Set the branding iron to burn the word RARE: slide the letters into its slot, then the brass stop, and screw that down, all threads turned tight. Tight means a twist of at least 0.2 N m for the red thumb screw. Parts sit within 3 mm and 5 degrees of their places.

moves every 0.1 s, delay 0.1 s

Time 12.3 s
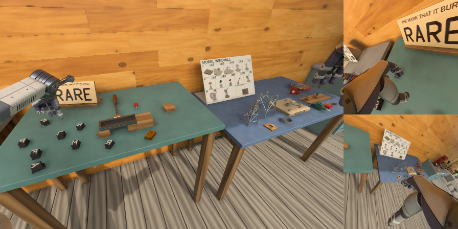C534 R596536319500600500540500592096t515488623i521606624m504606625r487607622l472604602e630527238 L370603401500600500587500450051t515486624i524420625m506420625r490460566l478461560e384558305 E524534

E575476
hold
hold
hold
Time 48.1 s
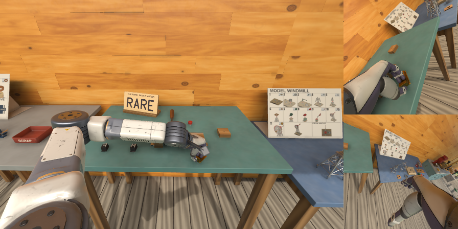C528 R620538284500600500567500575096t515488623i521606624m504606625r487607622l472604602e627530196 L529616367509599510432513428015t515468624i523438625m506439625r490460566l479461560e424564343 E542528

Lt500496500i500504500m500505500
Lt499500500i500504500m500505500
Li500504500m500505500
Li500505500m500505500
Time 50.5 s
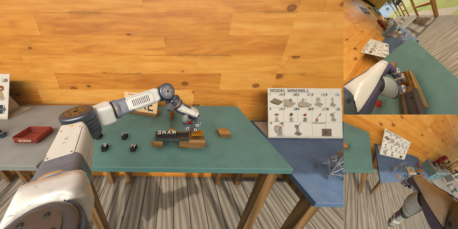C528 R620538284500600500567500575096t515488623i521606624m504606625r487607622l472604602e627530196 L525598393513599500401513498003t515465624i523446625m506447625r490458556l478458551e430561345 E542528

L499503500
L500500500
hold
hold
L500502500
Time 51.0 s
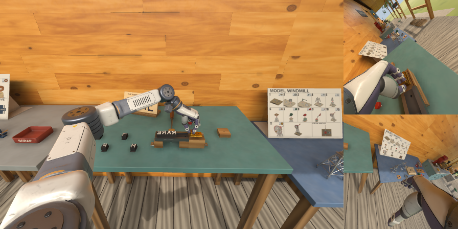C528 R620538284500600500567500575096t515488623i521606624m504606625r487607622l472604602e627530196 L524600394513599500401513502003t515465624i523446625m506447625r489458556l478458551e432562346 E542528

L500506501500501500500
L499508502
L500507501
L500504500t501483494r500499499
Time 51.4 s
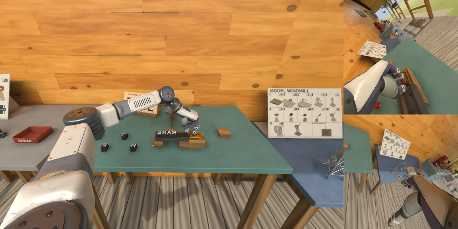C528 R620538284500600500567500575096t515488623i521606624m504606625r487607622l472604602e627530196 L524602395513599500401513502003t515465624i523446625m506447625r489458556l478458551e432563346 E542528

hold
hold
hold
Lt500489497i499505498m500506497
L500500500t500497499i500501499m500501499
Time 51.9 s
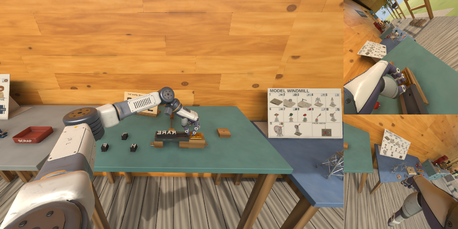C528 R620538284500600500567500575096t515488623i521606624m504606625r487607622l472604602e627530196 L524603395513599500401513502003t515465624i523447625m506447625r490457556l478458551e432563346 E542528

L499500500t500501500i500498500m500498500
L497499500t500503500i500496500m500496500
L497499500500501503500t500506500i500492500m500491500r500501501l500500501
L497498500500501507500t500516500i500483500m500481500r500502504l501502503
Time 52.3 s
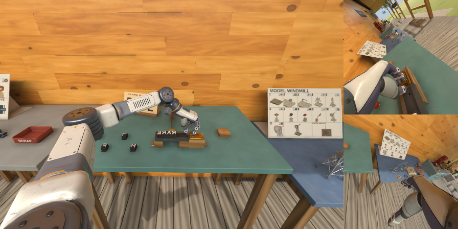C528 R620538284500600500567500575096t515488623i521606624m504606625r487607622l472604602e627530196 L523603394512599500401512503009t515467624i523444625m506444625r490457556l478458551e431563346 E542528

L498497500500500512500t500511500m500485500r500501503l501503504
L497497500500499516500r500501506l500501504
L496497500501500518500i500497500m500498500l500500502
L496497499501500518500r500500504l500500502
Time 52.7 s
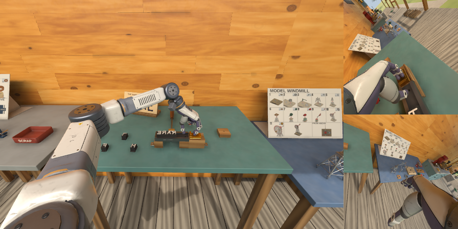C528 R620538284500600500567500575096t515488623i521606624m504606625r487607622l472604602e627530196 L521602394494600500400494503036t515479624i523428625m506428625r490459561l478460555e436561348 E542528

L496497500501500517500t500499500r500500502l501500502
L496497500500500517500r500500502
L493497500500500515500l501500502
L490498499501500511500r500500502e505491500
